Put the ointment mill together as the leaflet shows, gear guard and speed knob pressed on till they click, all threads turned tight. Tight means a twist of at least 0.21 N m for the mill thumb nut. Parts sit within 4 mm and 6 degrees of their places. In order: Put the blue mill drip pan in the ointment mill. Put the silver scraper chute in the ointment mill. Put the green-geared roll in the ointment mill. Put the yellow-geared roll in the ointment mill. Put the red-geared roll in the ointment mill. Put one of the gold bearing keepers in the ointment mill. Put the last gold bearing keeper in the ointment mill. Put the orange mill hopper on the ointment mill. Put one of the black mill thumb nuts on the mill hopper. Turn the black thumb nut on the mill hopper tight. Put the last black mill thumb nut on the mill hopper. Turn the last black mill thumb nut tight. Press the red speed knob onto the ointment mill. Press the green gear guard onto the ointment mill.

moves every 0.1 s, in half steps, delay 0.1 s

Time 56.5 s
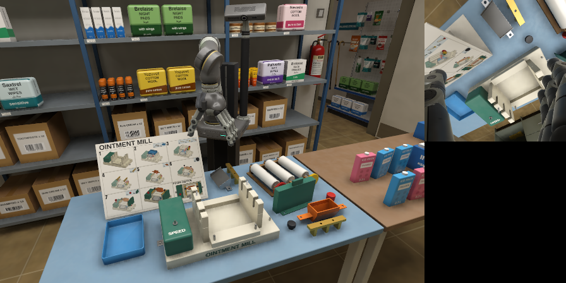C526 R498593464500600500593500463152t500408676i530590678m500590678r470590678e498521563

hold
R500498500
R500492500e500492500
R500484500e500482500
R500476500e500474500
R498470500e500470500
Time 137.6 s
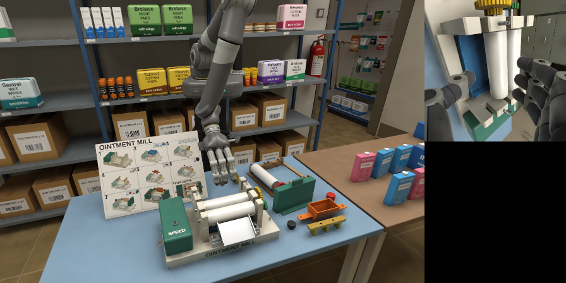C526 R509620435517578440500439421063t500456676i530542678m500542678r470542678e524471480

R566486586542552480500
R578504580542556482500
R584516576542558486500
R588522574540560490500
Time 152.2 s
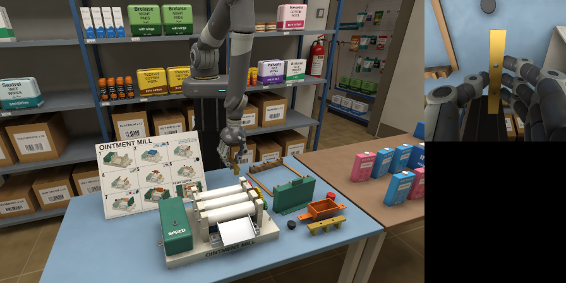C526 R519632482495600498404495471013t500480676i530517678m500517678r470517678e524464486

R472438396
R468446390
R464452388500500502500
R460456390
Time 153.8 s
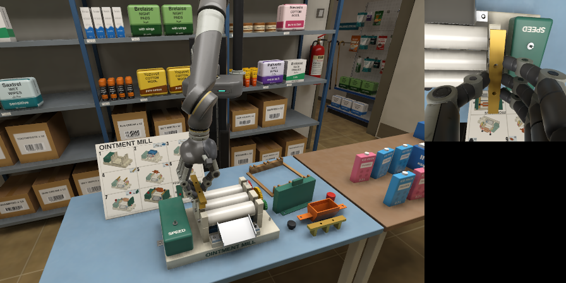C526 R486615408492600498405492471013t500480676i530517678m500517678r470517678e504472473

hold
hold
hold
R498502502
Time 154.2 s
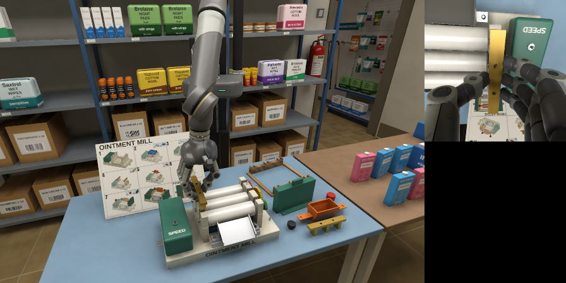C526 R486615408492600498405492471013t500480676i530517678m500517678r470517678e505471474

R498506502
R498506502
R500506502
R500508502
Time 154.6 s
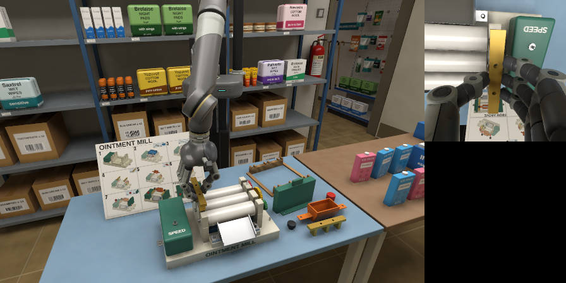C526 R486617408492600498405492471013t500480676i530517678m500517678r470517678e504473473

R500508500
R500506500
R500506500
R500508502
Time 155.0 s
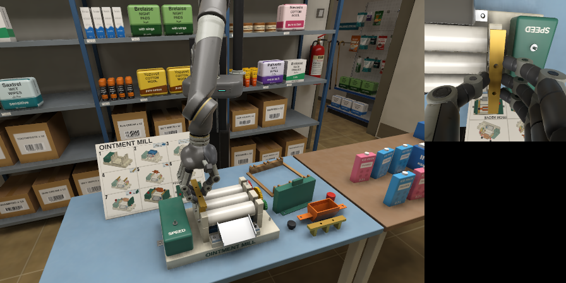C526 R486619408492600498405492471013t500480676i530517678m500517678r470517678e504474472

R500508500
R500508500
R500506500
R502506502
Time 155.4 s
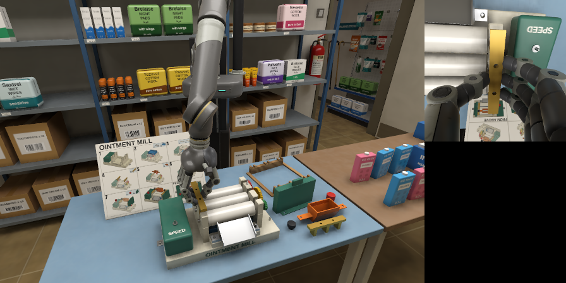C526 R486621408492600498405492471013t500480676i530517678m500517678r470517678e504476471

R502508500
R500508500
R500508500e492506496
R500508502
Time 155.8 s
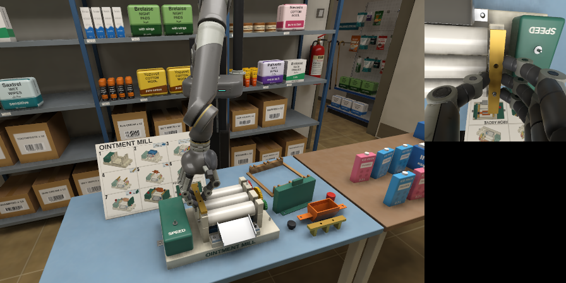C526 R486624408492600498405492471013t500480676i530517678m500517678r470517678e504477470

R498506502
R500502502
hold
R500500500
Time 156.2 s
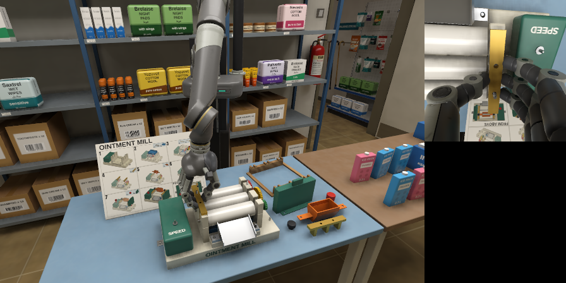C526 R486625408492600498405492471013t500480676i530517678m500517678r470517678e503478469

hold
R500502500t500523490i500488495m500486495r500487495
R500504500t500508497i500496498m500495498r500495498
Rt500499500i500501500m500501500r500501500
Rt500498500i500502500m500502500r500502500
R500502500t500497500i500503500m500503500r500503500
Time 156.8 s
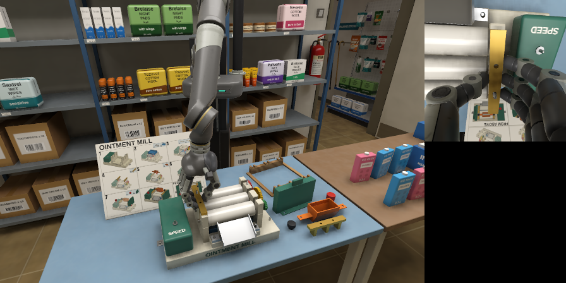C526 R486625408492600498405492471017t500478676i530519678m500519679r470519678e503478469

R500498500t500496500i500504500m500504500r500504500
R500488502t500487500i500511500m500512500r500512500
R502460502500498500500t500481500i500518500m500519500r500519500
R508434502500494500500t500477500i500523500m500523500r500523500
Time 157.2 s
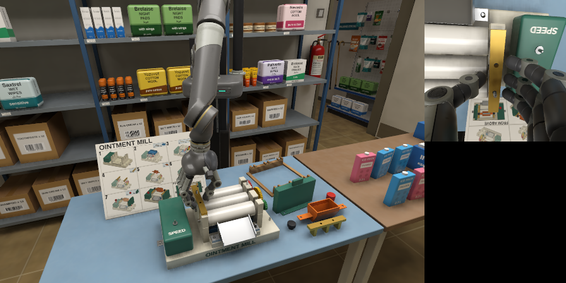C526 R486621408492600497405492470039t500468676i530530678m500530679r470530679e503475471

R528420502502480500500
R552426502504466500500m500509499
R584458500504456498500
R610492498502452498500
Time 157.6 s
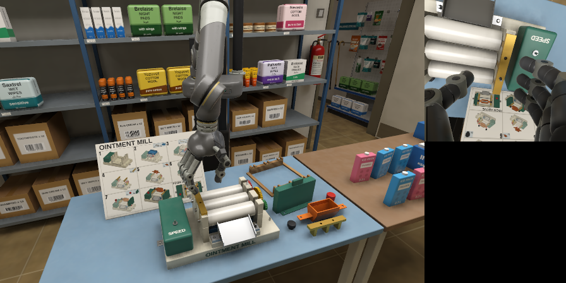C526 R498607408494600497414493449071t500452676i530546678m500546678r470546678e506466478

R622516498502450500500
R626528498502450500500
R624534500502450498500
R622532498502450498500
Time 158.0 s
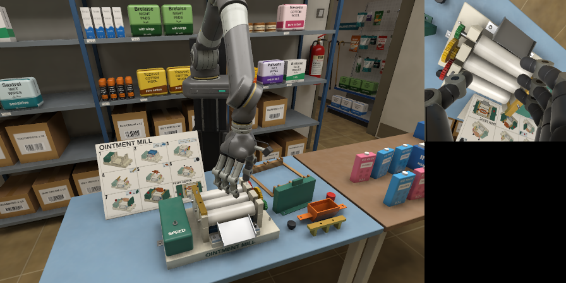C526 R525612408495600496440494420072t500451676i530547678m500547678r470547678e516471477

R622532498500450498500
R624534500500450498500
R620536500500450498500
R618538498498450498500
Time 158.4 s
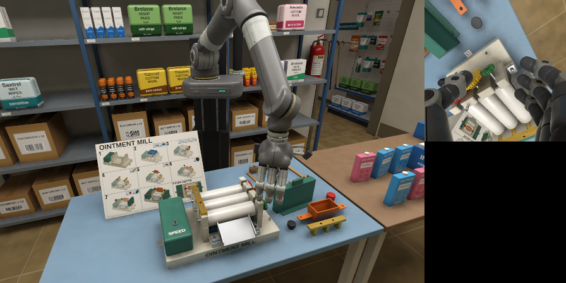C526 R553619407498600496475496403072t500451676i530547678m500547678r470547678e526481474

R618544498498452498500
R614550500498452498500
R600552498498456498500
R582550498498462498500
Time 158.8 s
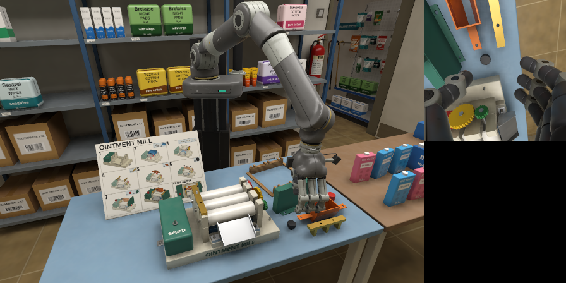C526 R578630406500600495512495401072t500451676i530547678m500547678r470547678e536496472

R562542500498470498500
R542532500498478498500
R522516498
R506506500498498498500
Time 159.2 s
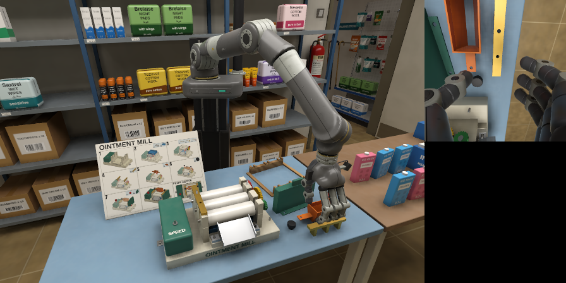C526 R588637406501600495529495404072t500451676i530547678m500547678r470547678e541507471

hold
R498498500
hold
hold
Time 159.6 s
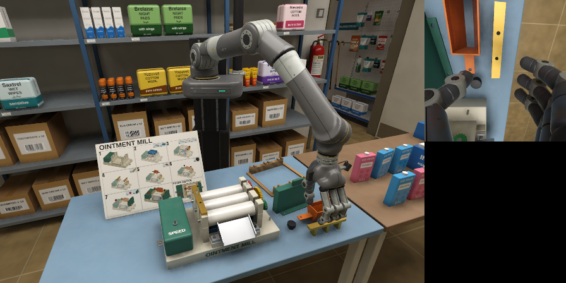C526 R588637406501600494529494404072t500451676i530547678m500547678r470547678e540506471

R500516498t500508500i500492500m500492500r500491500
R500532496t500512500i500488500m500488500r500488500
R500548494502500500500t500512500i500488500m500488500r500488500
R500554492t500512500i500488500m500488500r500487500
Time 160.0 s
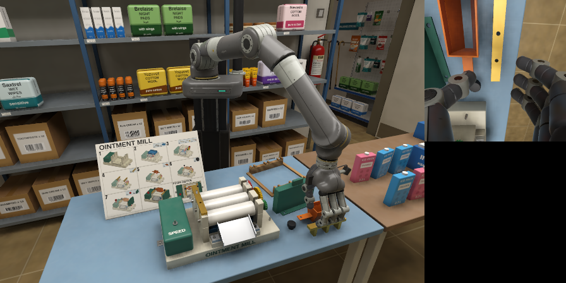C526 R588644405501600495528495404053t500460676i530537678m500537678r470536679e541512470

R498550496t500512500i500488500m500488500r500487500
R500540498t500512500i500488500m500488500r500487500
R500526498t500512500i500488500m500488500r500487500
R500514498t500512500i500488500m500488500r500493500
